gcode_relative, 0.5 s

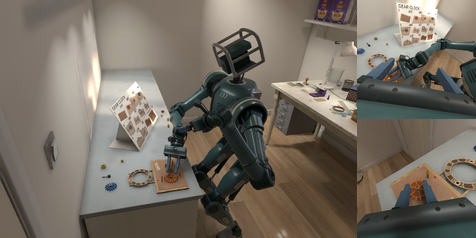R 437 254 49, 35 74 -57, 91 -43 0, 32. L 348 245 298, 33 -77 -55, -88 -46 11, 110. Base. Camera 619 1128 836, -20 -85 -49, -97 22 2

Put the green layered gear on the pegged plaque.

T1 G91 G1 X-7.1 Y-86.9 Z34.3 A-0.7 B1.2 C-7.2 S31.8
